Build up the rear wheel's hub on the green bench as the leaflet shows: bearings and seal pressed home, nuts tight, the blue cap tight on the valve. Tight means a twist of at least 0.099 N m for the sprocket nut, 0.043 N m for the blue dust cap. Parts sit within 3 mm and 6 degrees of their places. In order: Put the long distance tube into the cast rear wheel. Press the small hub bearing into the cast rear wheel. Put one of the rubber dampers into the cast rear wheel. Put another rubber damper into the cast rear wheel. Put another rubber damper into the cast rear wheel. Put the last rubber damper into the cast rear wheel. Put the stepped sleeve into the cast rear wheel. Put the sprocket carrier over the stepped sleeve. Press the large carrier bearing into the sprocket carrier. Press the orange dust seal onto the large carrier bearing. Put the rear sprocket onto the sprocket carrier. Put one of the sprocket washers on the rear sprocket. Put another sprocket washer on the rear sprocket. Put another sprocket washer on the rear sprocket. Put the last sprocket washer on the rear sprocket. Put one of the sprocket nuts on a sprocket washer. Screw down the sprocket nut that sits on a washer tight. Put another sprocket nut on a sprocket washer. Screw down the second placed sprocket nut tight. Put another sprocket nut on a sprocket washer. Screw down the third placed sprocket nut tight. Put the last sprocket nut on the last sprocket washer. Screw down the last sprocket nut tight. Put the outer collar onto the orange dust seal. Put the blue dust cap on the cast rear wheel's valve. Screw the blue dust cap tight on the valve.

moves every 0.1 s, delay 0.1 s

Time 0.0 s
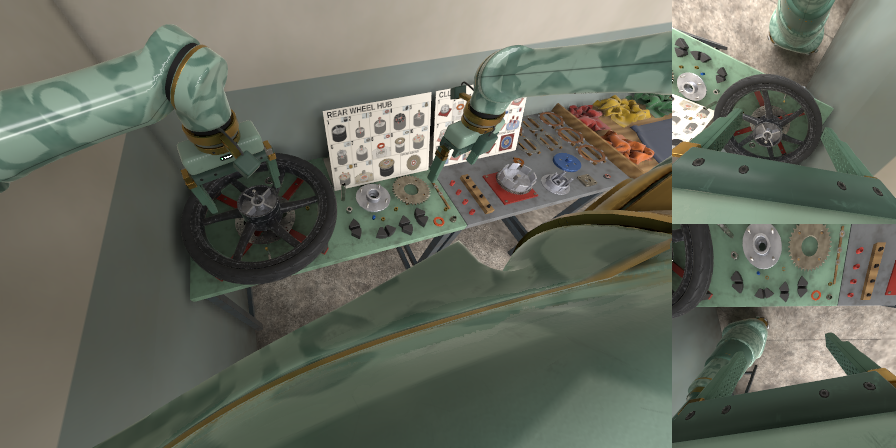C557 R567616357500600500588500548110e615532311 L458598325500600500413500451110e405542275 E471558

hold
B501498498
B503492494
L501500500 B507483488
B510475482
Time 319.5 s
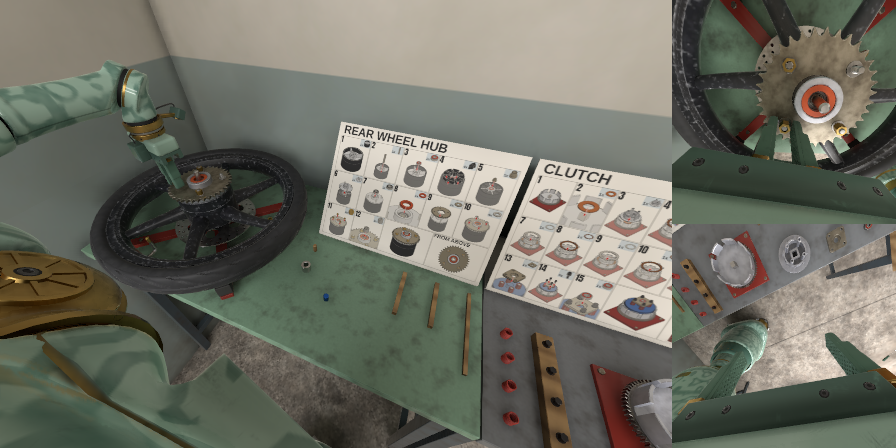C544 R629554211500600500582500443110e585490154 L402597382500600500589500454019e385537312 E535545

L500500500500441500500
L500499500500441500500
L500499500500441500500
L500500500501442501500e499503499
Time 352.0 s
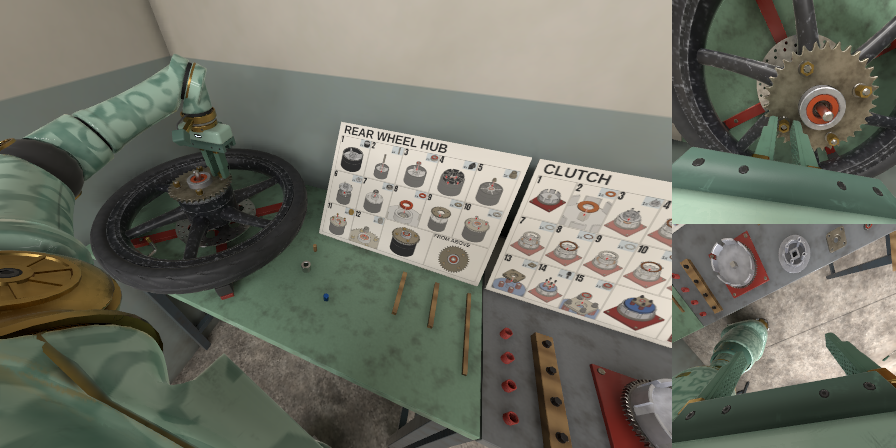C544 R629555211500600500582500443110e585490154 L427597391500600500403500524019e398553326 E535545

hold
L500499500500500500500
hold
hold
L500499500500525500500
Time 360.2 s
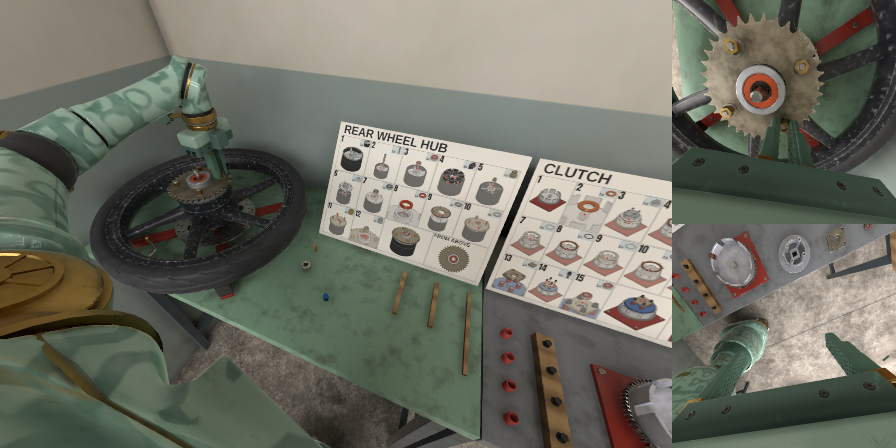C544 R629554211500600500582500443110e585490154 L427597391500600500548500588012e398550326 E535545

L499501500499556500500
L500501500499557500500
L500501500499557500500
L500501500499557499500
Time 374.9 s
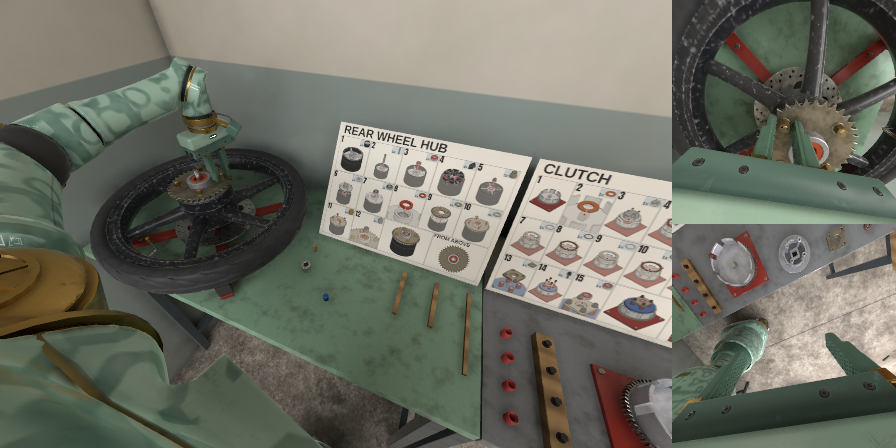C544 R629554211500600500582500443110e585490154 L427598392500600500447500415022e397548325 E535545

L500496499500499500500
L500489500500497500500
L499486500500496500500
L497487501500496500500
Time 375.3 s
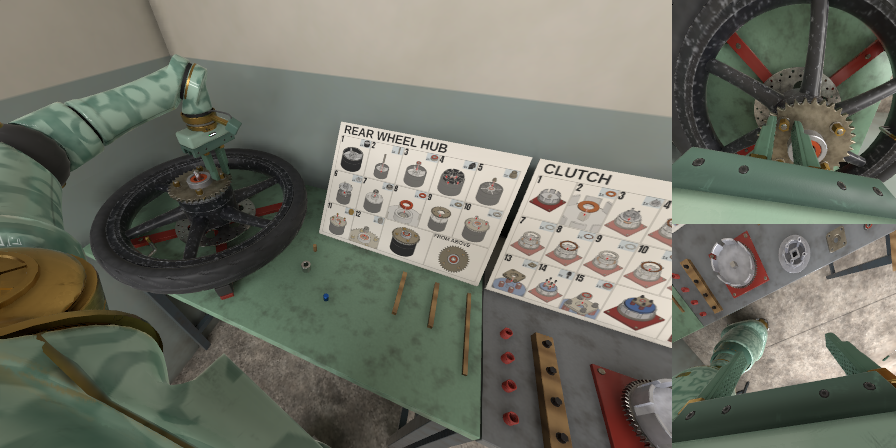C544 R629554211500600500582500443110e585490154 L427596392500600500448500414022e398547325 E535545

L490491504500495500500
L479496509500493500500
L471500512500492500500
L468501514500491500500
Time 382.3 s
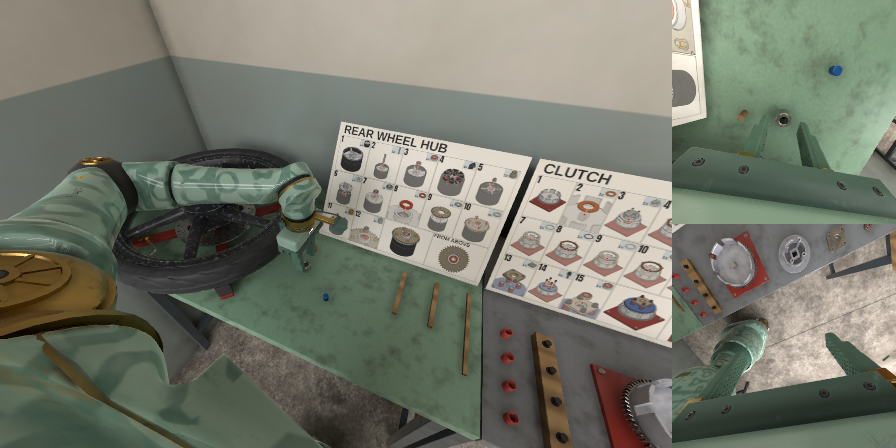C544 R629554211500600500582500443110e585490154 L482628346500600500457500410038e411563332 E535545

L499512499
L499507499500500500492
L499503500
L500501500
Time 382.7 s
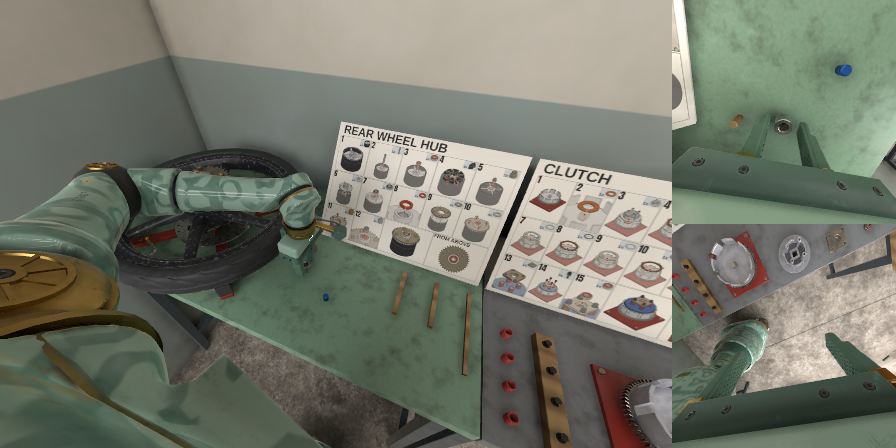C544 R629554211500600500582500443110e585490154 L482633346500600500457500410036e411565332 E535545

hold
L500500499500500500484
hold
hold
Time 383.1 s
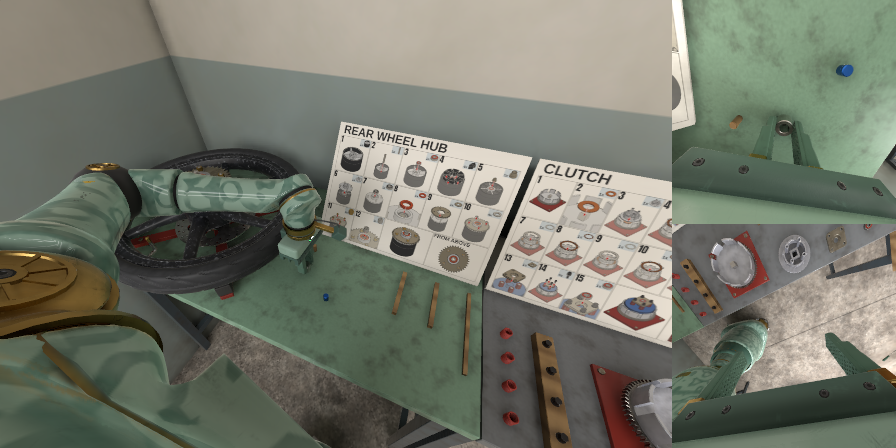C544 R629554211500600500582500443110e585490154 L482633346500600500457500410022e411565332 E535545

hold
L499499500
L499494500500500500490
L500486500
L499474501
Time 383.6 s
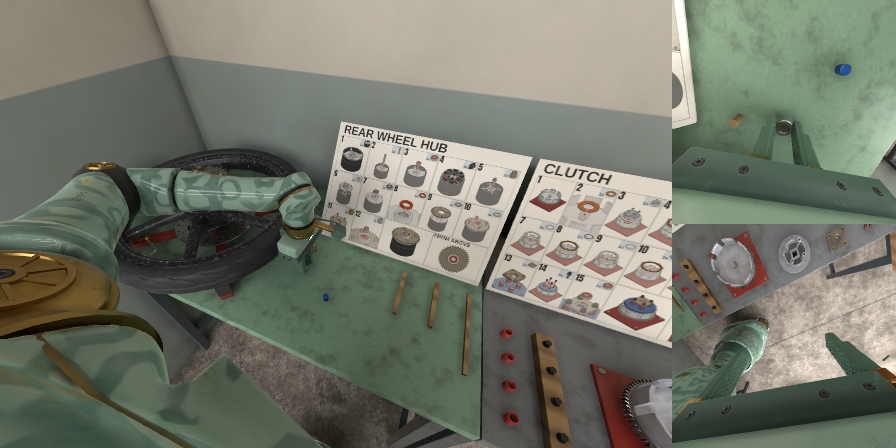C544 R629554211500600500582500443110e585490154 L481631346500600500457500410022e411565332 E535545

L496462503
L493452505
L489447507
L481450512
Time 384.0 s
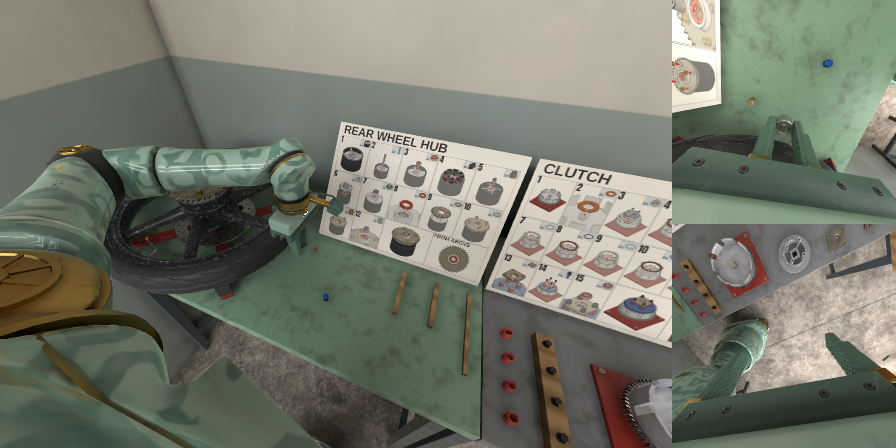C544 R629554211500600500582500443110e585490154 L479614347500600500457501410022e408558332 E535545

L471456517
L462466523
L455475527
L452480529
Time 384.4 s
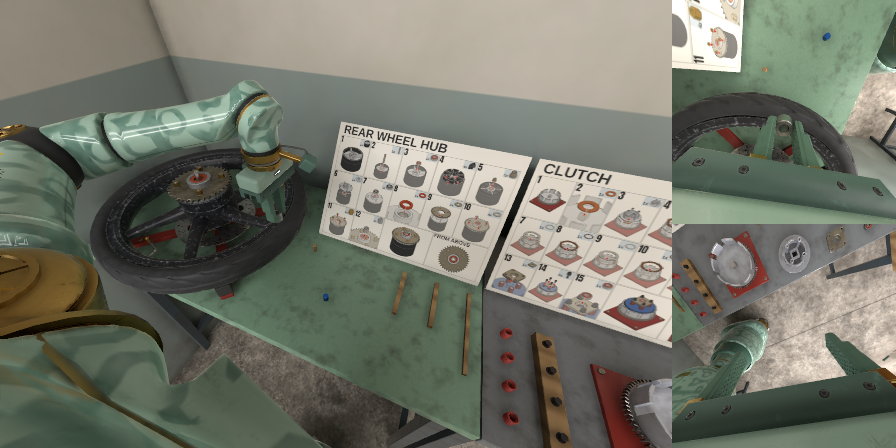C544 R629554211500600500582500443110e585490154 L465597356500600500457500410022e400549328 E535545

L452482529
L451482530
L451482530
L451483529
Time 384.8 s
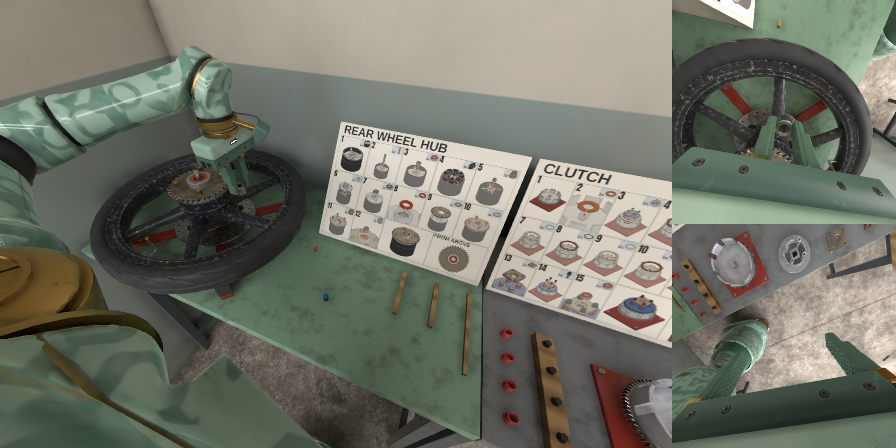C544 R629554211500600500582500443110e585490154 L444588369501600500457500410022e392544320 E535545

L451484529
L454487528
L459492524
L467499520
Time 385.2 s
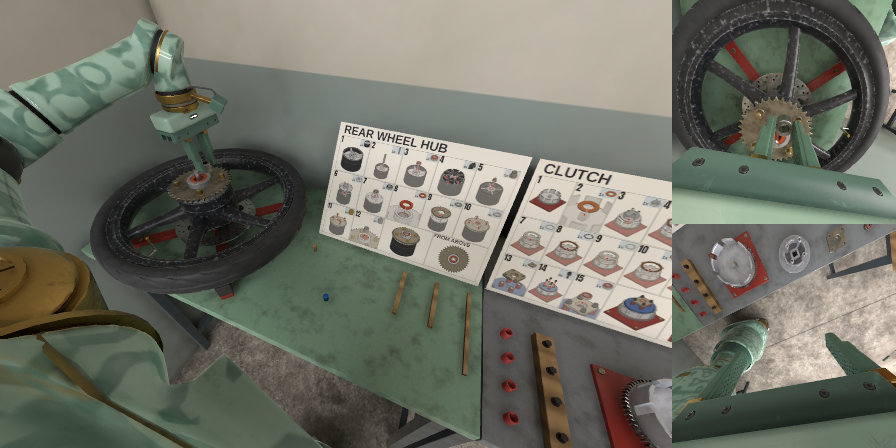C544 R629554211500600500582500443110e585490154 L424582381501600499457500410022e390543318 E535545

L475506515
L485509509
L494509504
L498505501
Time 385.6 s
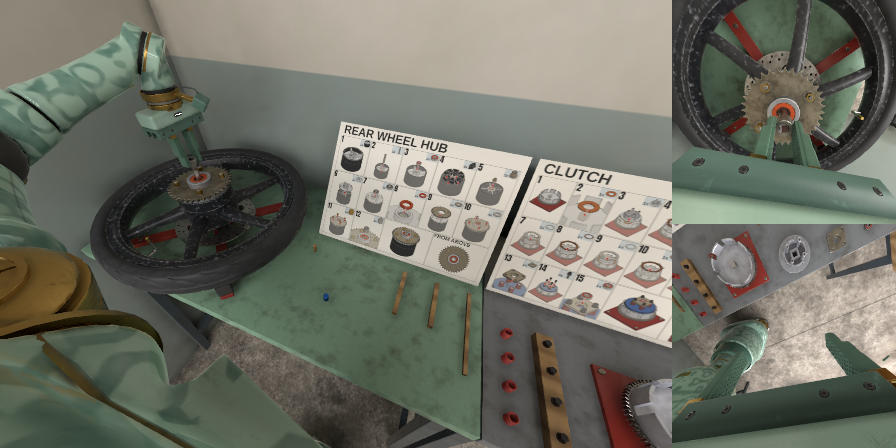C544 R629554211500600500582500443110e585490154 L415585387501600500457500410022e391543319 E535545

hold
hold
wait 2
L500501500
L501504500
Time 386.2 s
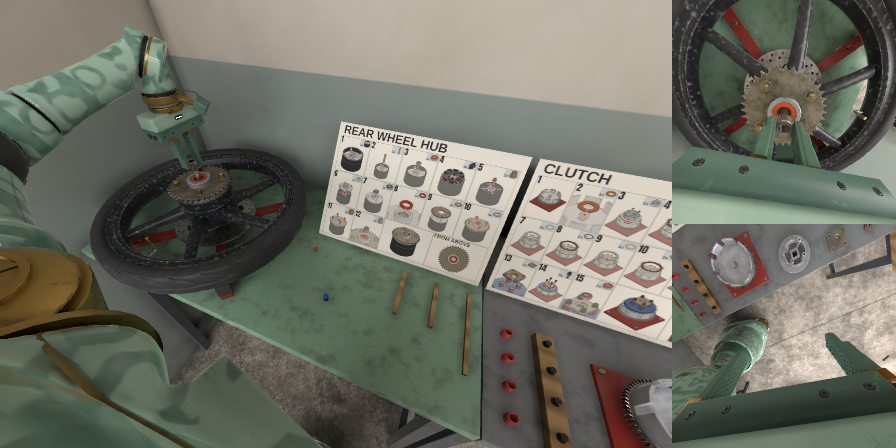C544 R629554211500600500582500443110e585490154 L415586387500600500457500410022e391543319 E535545

L501505500
L500504500
L500503499
L500503499
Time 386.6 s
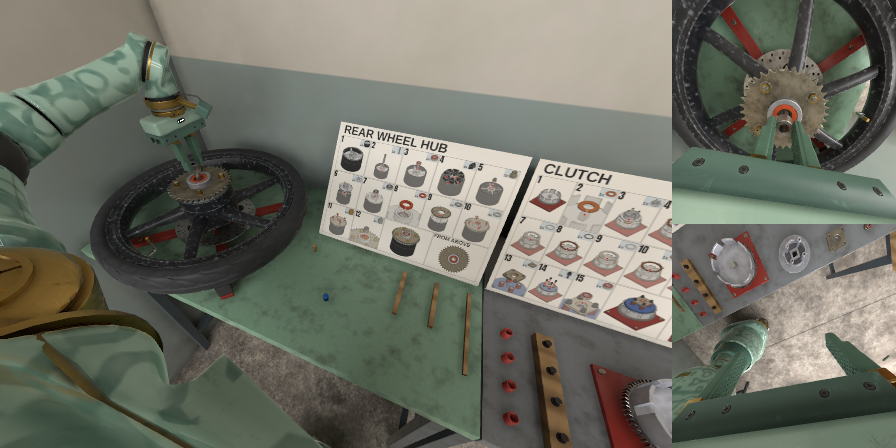C544 R629554211500600500582500443110e585490154 L415588387500600500457500410022e391544319 E535545

hold
hold
hold
hold
L500505500
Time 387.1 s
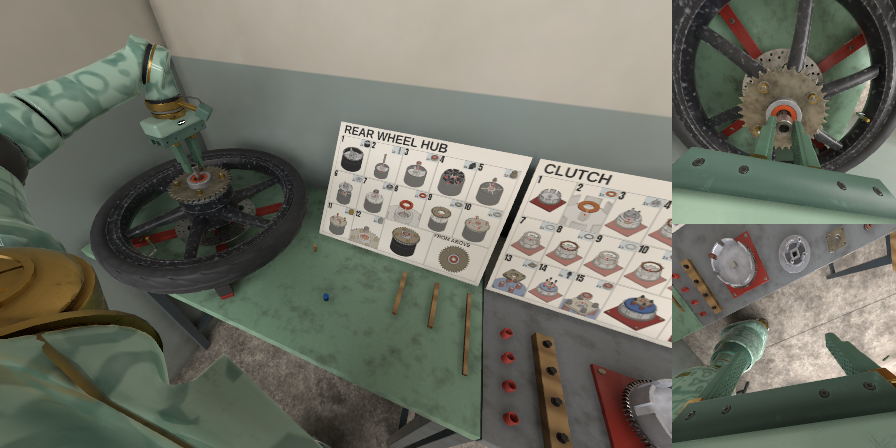C544 R629554211500600500582500443110e585490154 L415588387500600500457500410022e391544319 E535545

L500510500
L501511500
L501510500
L500508500
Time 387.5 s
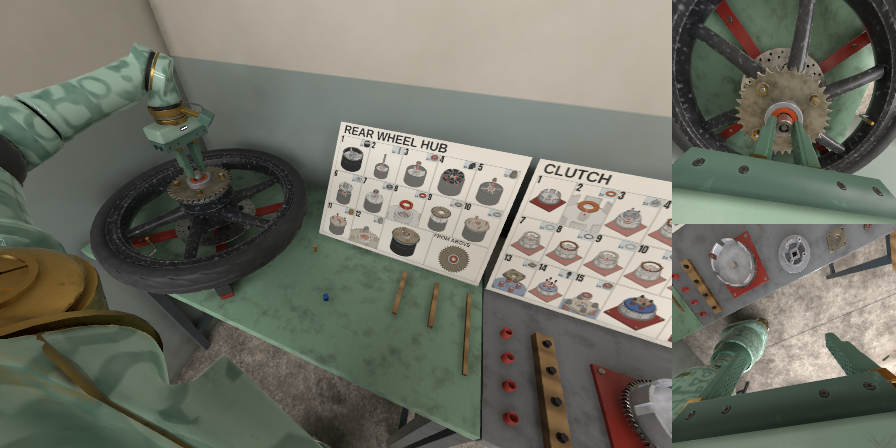C544 R629554211500600500582500443110e585490154 L415592387500600500457500410022e391544319 E535545

L500506500
L501503500
hold
hold
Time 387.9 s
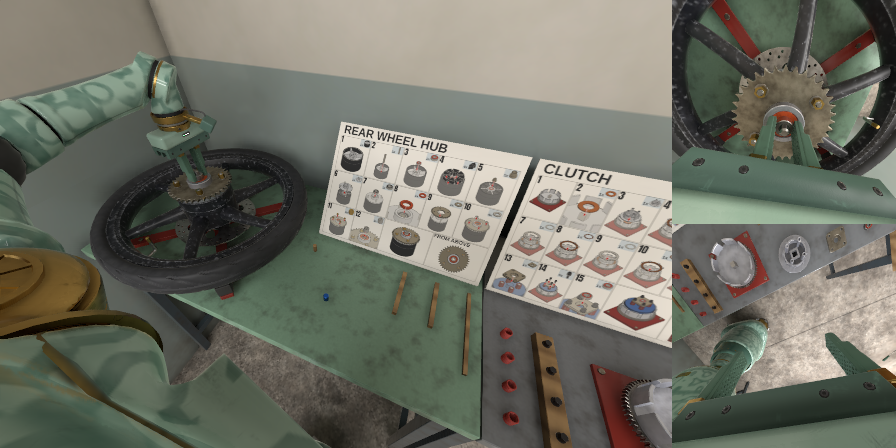C544 R629554211500600500582500443110e585490154 L415595387500600500457500410022e391544319 E535545

hold
hold
L500501500
L500502500
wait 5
L500500500
hold
hold
hold
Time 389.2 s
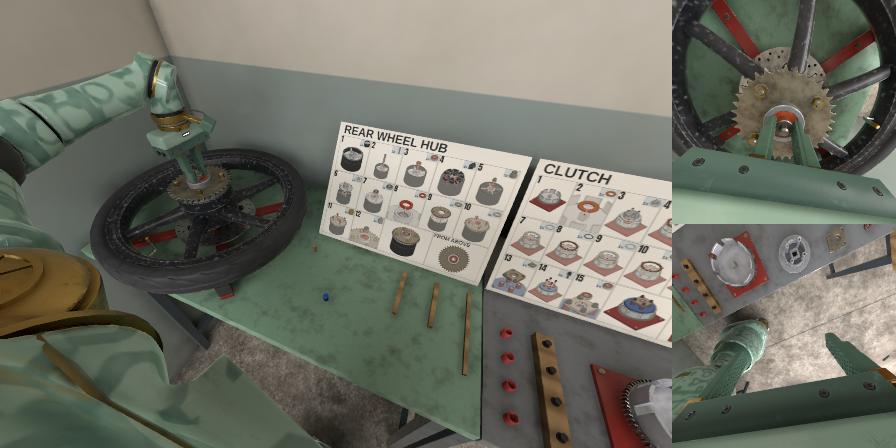C544 R629554211500600500582500443110e585490154 L415595387500600500457500410022e390544319 E535545

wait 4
L500500500500500500540
L500500500500500500540
L500499500500500500522
hold
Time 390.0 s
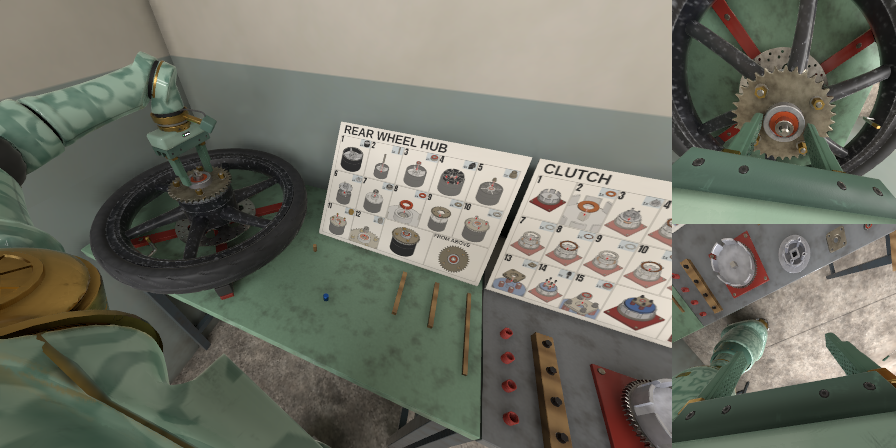C544 R629554211500600500582500443110e585490154 L415595387500600500457500410062e390544318 E535545

hold
L499501500
L499503500
L499505500
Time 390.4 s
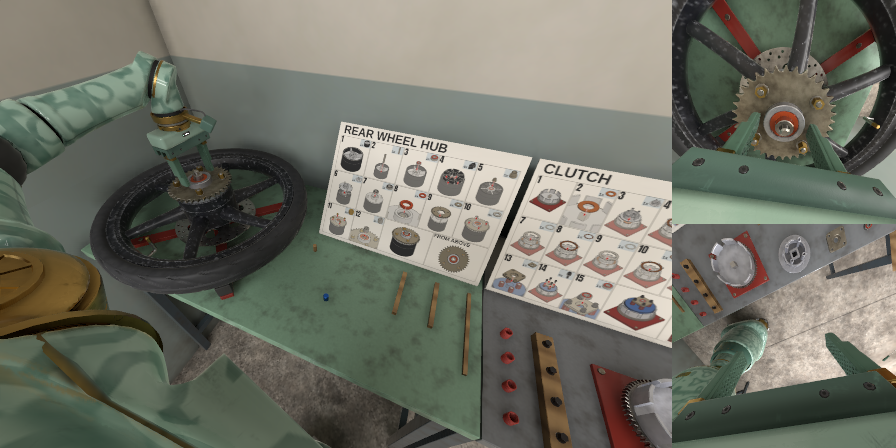C544 R629554211500600500582500443110e585490154 L414595387500600500457500410065e390544319 E535545

L499506500
L500504499
hold
hold
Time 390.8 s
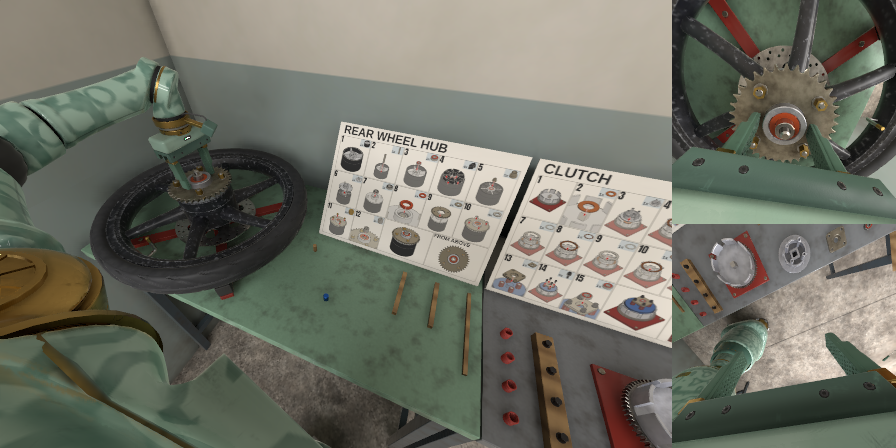C544 R629554211500600500582500443110e585490154 L414597387500600500457500410065e390544318 E535545

L500499500500500500481
hold
L500500500
hold
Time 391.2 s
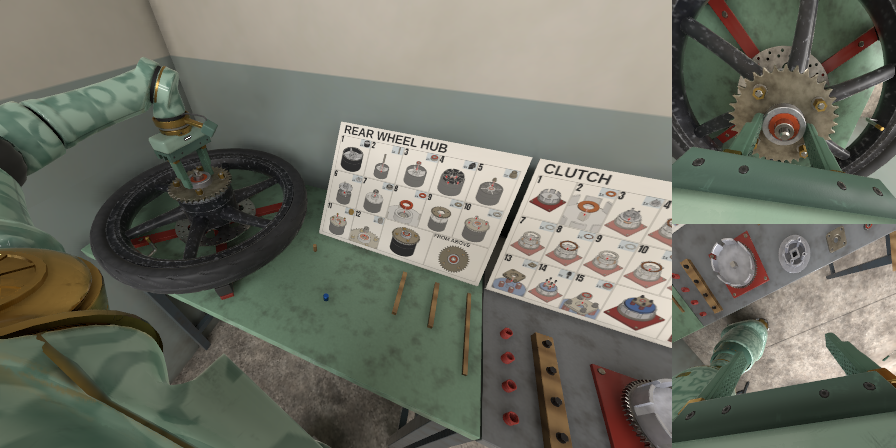C544 R629554211500600500582500443110e585490154 L414597387500600500457500410056e390544319 E535545

L500500500500499500500
L500500500500497500500
L500500500500494500500
hold
hold
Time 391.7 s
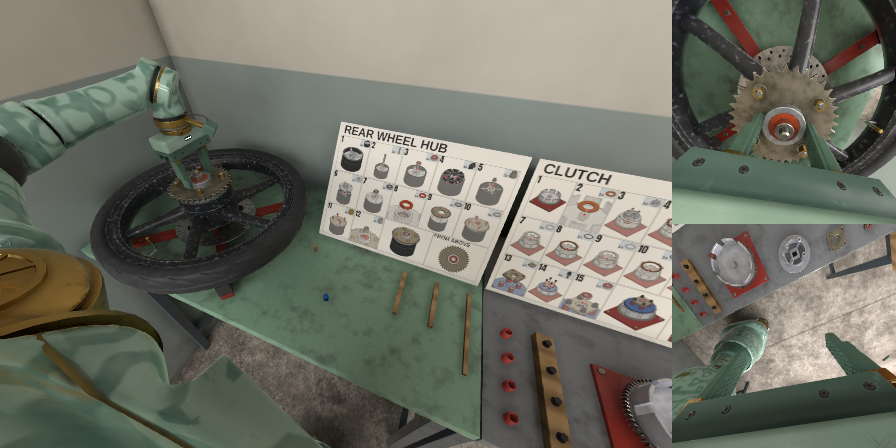C544 R629554211500600500582500443110e585490154 L414597387500600500460500408057e390544319 E535545

hold
hold
hold
L499500500500499500510
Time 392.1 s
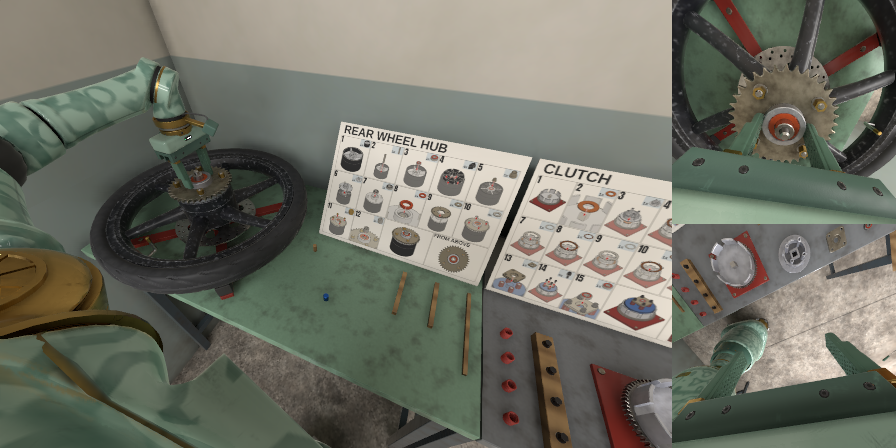C544 R629554211500600500582500443110e585490154 L414597387500600500461500408057e390544319 E535545

L499500500500499501507
hold
L501500500500500500500
L500499499
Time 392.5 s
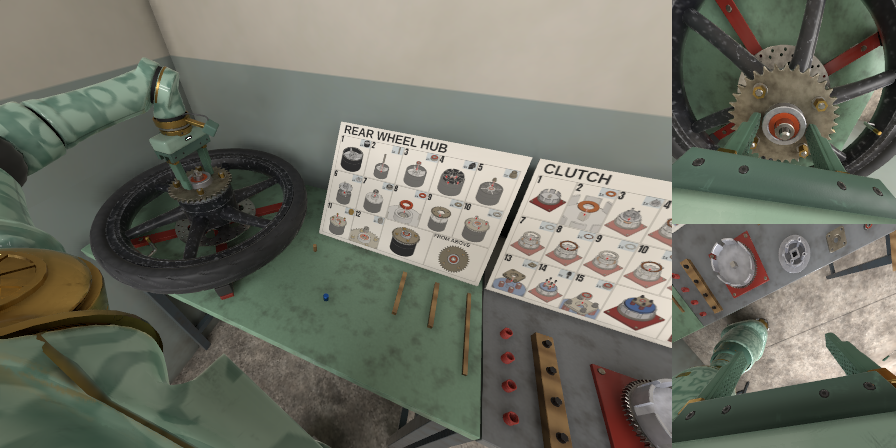C544 R629554211500600500582500443110e585490154 L414597387500600500462500407064e391544319 E535545

L500494499
L500487499500501499500
L503476498500500499500
L507468495500497500462
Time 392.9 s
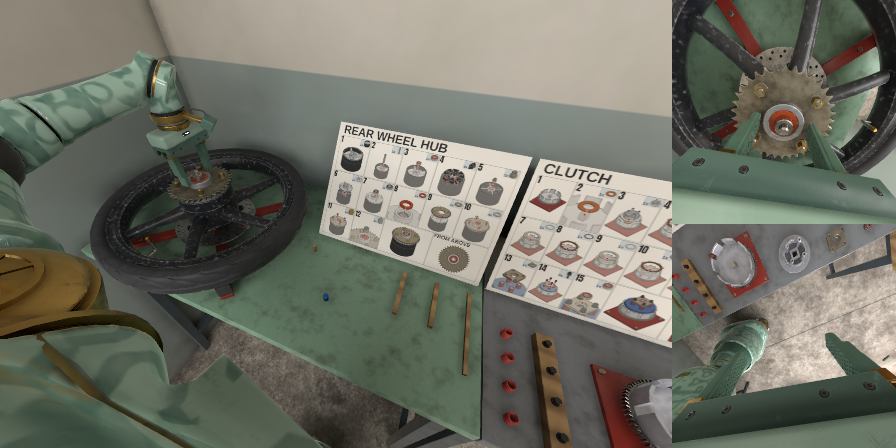C544 R629554211500600500582500443110e585490154 L414593387500600500462500408064e390544318 E535545

L519476487500484500500
L531490477500471500500
L539503470500469500500
L544511466500472500500
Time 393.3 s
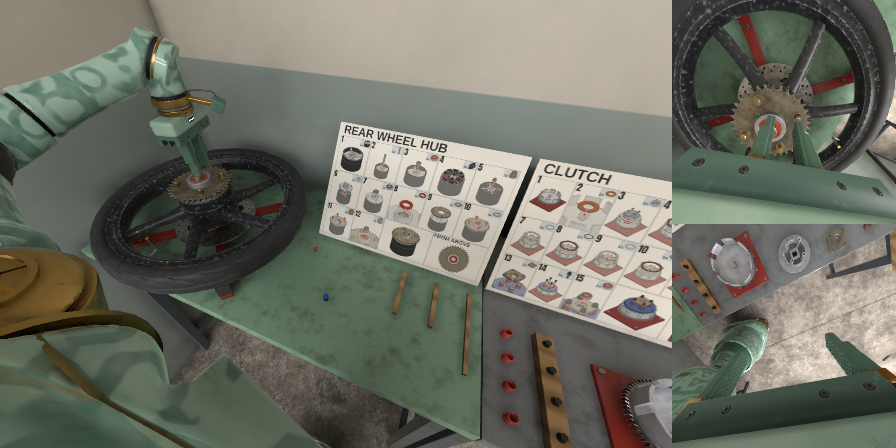C544 R629554211500600500582500443110e585490154 L424585379500600501490501401026e389543317 E535545

L547516464499472500500
L547518464499470499500
L547519464499469499500
L547519463499468499500
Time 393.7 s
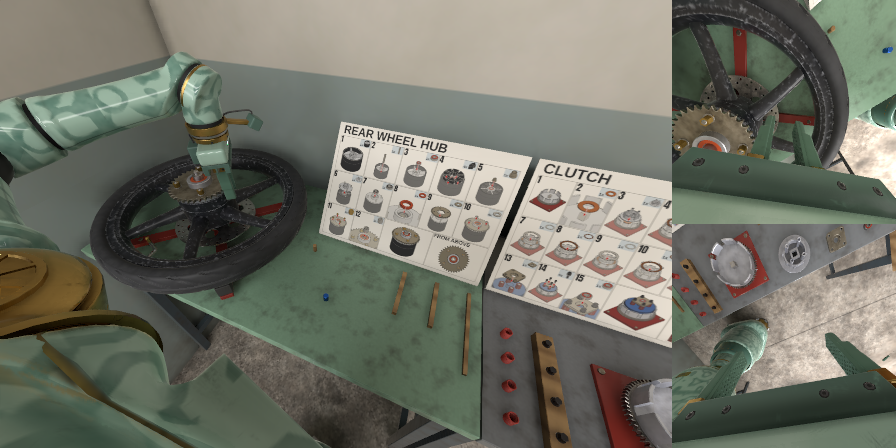C544 R629554211500600500582500443110e585490154 L444592364499600501533501406026e389543317 E535545

L547520463500467499500
L547521464500468499500
L546523464499468499500e522516520
L545525465499468500500
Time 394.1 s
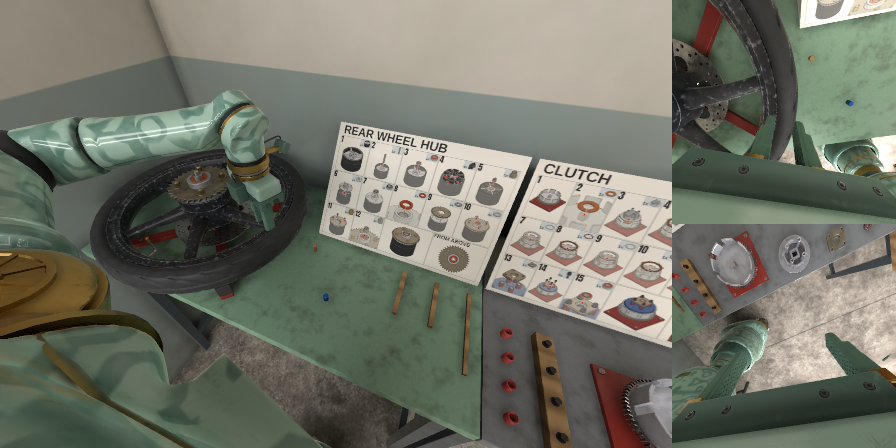C544 R629554211500600500582500443110e585490154 L465601348500600501574501433026e395548323 E535545

L543528467500467500500
L541531468500468499500
L538532469500471499500
L534530473500475500500
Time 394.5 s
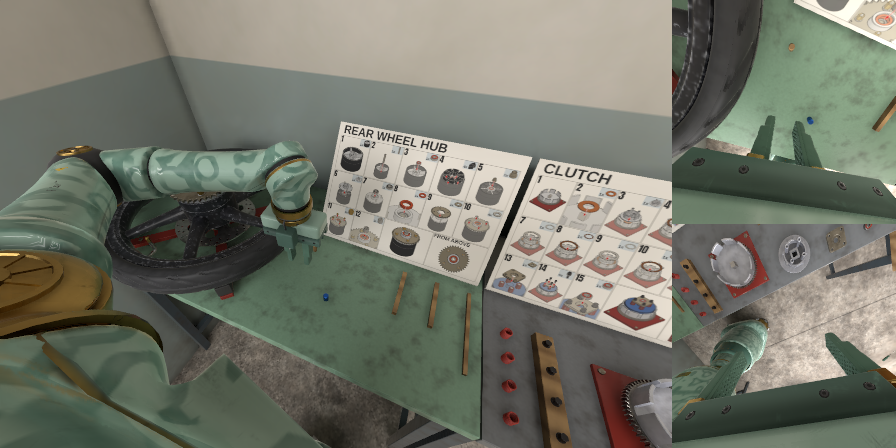C544 R629554211500600500582500443110e585490154 L483614334500600500597501475026e409559332 E535545

L527526479500479500500
L519522484500483499500
L511516490500489499500
L505510495500494499500
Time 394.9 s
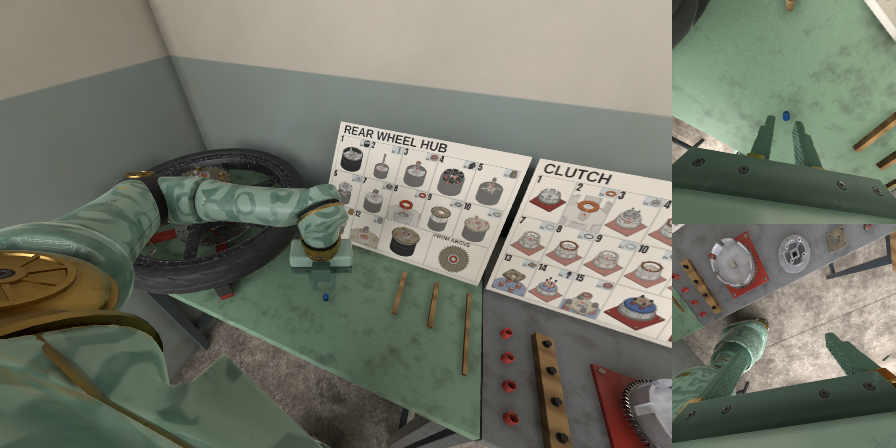C544 R629554211500600500582500443110e585490154 L494625326500600500600500505026e421571335 E535545

L501505498
L500501500500500500500
hold
hold
hold
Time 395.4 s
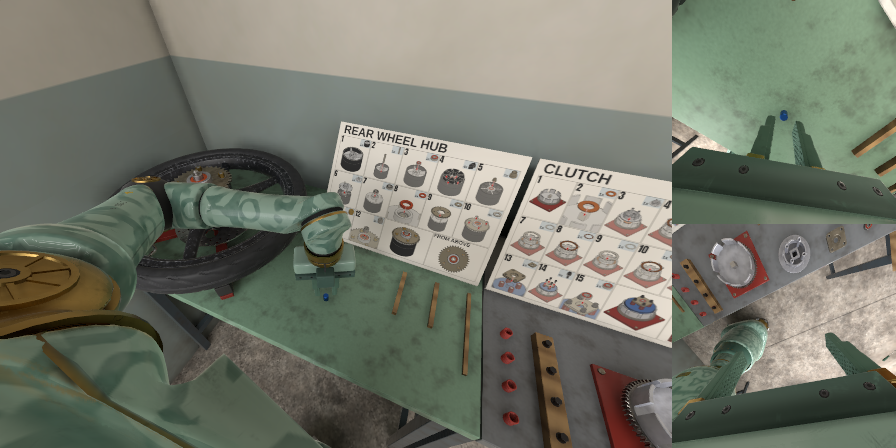C544 R629554211500600500582500443110e585490154 L495627325500600500600500508026e423573334 E535545

L499504500
L499508501
L499513501
L499515500
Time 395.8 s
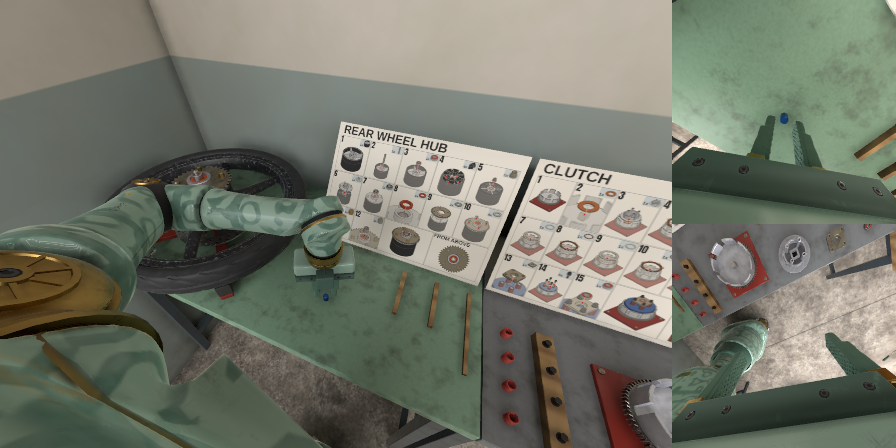C544 R629554211500600500582500443110e585490154 L494629325500600500600500508026e422574334 E535545

L499513499
L499508500500500500493
L500503500
L500501500
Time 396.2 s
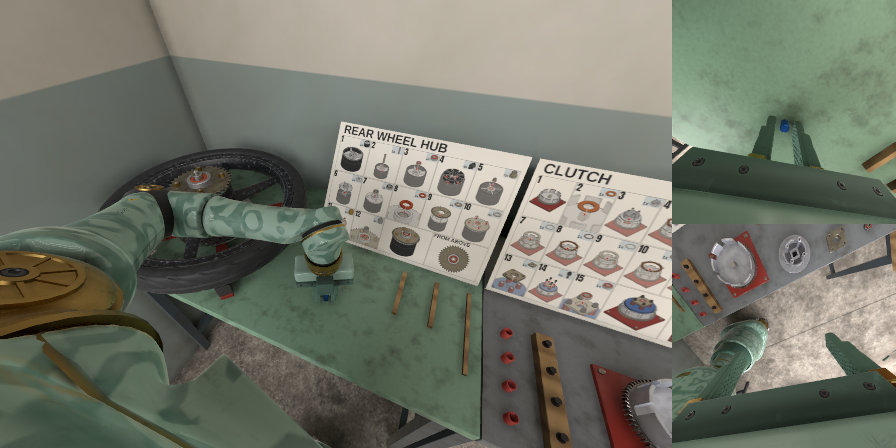C544 R629554211500600500582500443110e585490154 L494634325500600500600500508018e422576333 E535545

hold
L499500499500500500488
hold
hold
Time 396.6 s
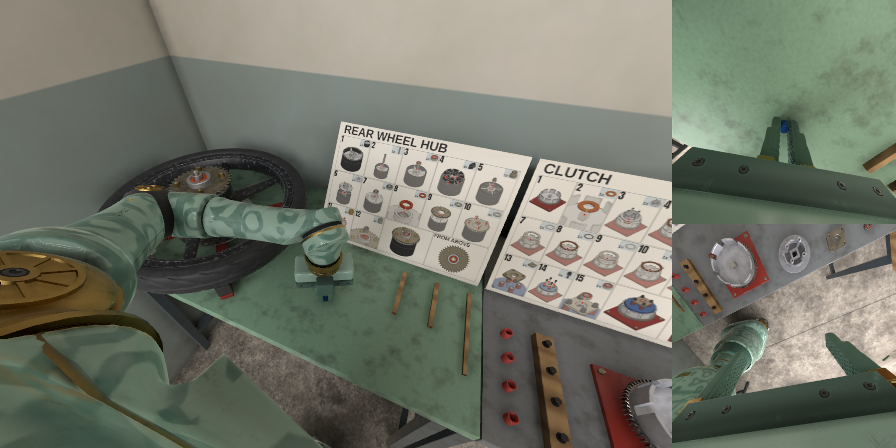C544 R629554211500600500582500443110e585490154 L494635325500600500600500508011e422576332 E535545

hold
L500498500
L500493500
L499487501500499500500
L490479502500495500500
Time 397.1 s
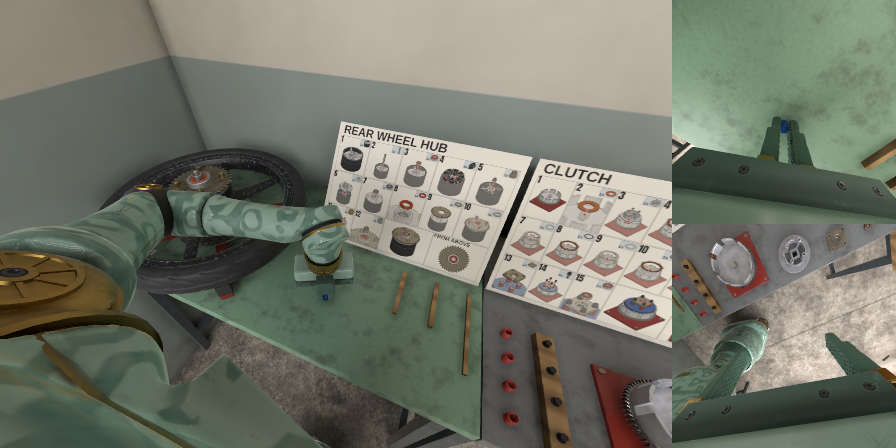C544 R629554211500600500582500443110e585490154 L494633325500600500600500508011e422576333 E535545

L480471504500489500500
L468467507500483500500
L458465510500478500500
L452465510499475500500
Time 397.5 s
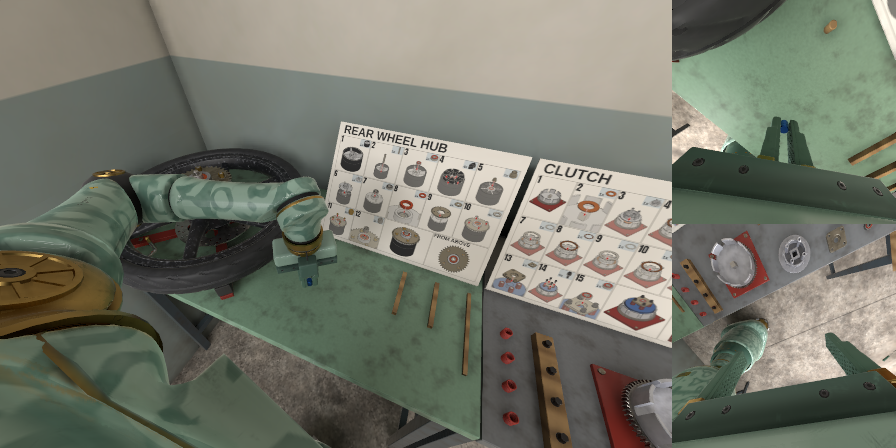C544 R629554211500600500582500443110e585490154 L483620328501600501596499528011e413568332 E535545

L451466510499474501500
L449469511499474501500
L447474512500474500500
L444480512500474500500
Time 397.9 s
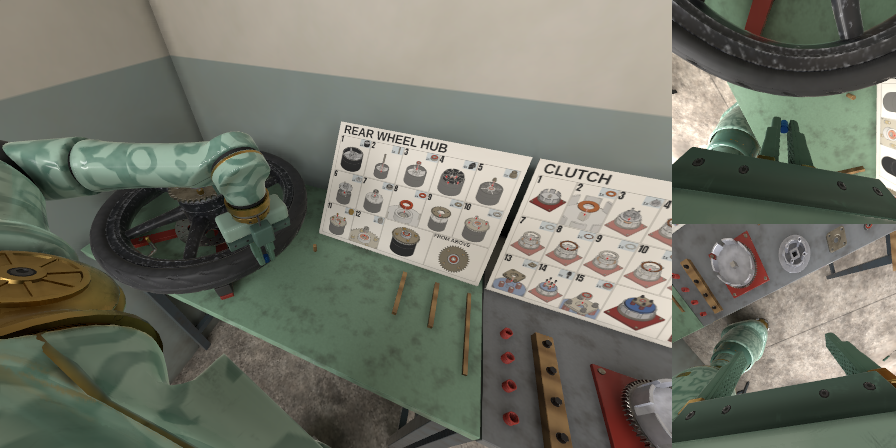C544 R629554211500600500582500443110e585490154 L461606333500600500578500562011e393550321 E535545

L442486512500474501500e474451453
L441491513500474501500e479464453
L441496513500475500500
L440498512500475500500
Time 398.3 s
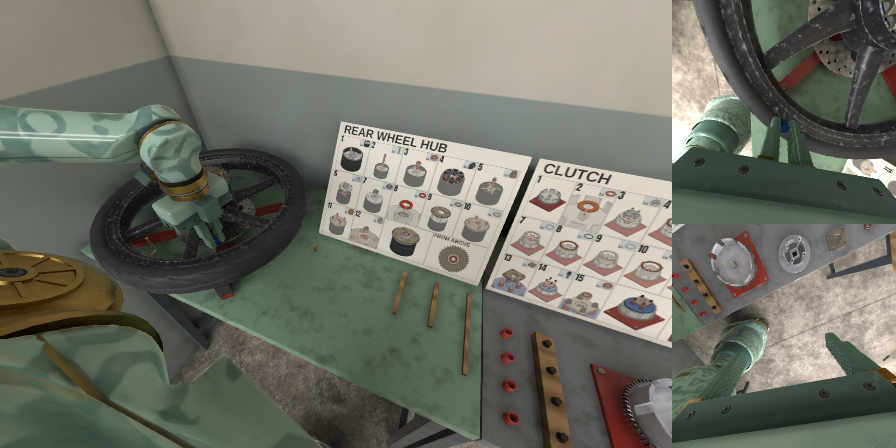C544 R629554211500600500582500443110e585490154 L436601338500600500548500588011e380528300 E535545

L441498512500476501500
L445498512501479501500
L450499511501482501500
L459500508500484501500
